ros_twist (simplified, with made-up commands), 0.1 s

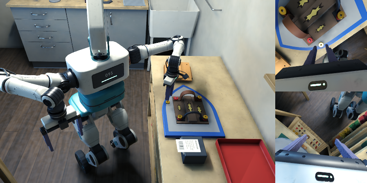R 359 -359 1004, 0 0 -100, 0 100 0, 128. L 332 308 884, 0 -1 -100, 39 -92 1, 39. Base. Camera 1015 -493 1829, -58 47 -66, 61 79 2

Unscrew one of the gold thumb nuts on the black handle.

right_twist: {linear: {x: 0.000, y: 0.000, z: 0.000}, angular: {x: 0.00, y: 0.00, z: 0.00}}
right_gripper: {position: 0.128}
left_twist: {linear: {x: 0.047, y: -0.012, z: 0.124}, angular: {x: -0.01, y: -0.01, z: -1.02}}
left_gripper: {position: 0.039}
cmd_vel: {linear: {x: 0.000, y: 0.000}, angular: {z: 0.00}}
